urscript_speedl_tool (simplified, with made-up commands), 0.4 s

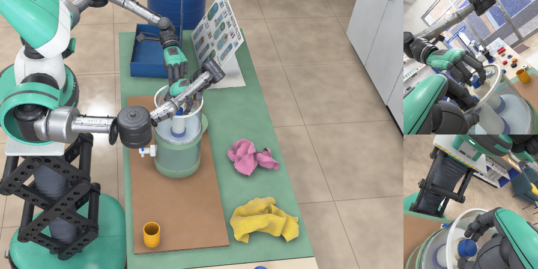R -13 1213 1263, 0 100 3, -96 -1 29, 34, tips 15 22 124, 23 71 126, 6 71 126, -10 40 66, -22 39 60. L -38 1209 1385, 12 88 -46, -23 47 85, 0, tips 15 -40 124, 24 -52 126, 6 -53 125, -10 -43 56, -22 -42 51. Base. Camera 1536, 4 72 69, 100 -5 0

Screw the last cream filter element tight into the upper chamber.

right: speedl(in_tool([-0.003, 0.004, -0.004, -0.01, 0.00, -1.73]), a=5)
right: rq_move(164)
right: set_thumb([0.000, 0.000, 0.000])
right: set_index([0.000, 0.000, 0.000])
right: set_middle([0.000, 0.000, 0.000])
right: set_ring([0.000, 0.000, 0.000])
right: set_little([0.000, 0.000, 0.000])
left: speedl(in_tool([0.000, 0.000, 0.000, 0.00, 0.00, 0.00]), a=5)
left: rq_move(255)
left: set_thumb([0.000, 0.000, 0.000])
left: set_index([0.000, 0.000, 0.000])
left: set_middle([0.000, 0.000, 0.000])
left: set_ring([0.000, 0.000, 0.000])
left: set_little([0.000, 0.000, 0.000])
set_base([0.000, 0.000, 0.000])
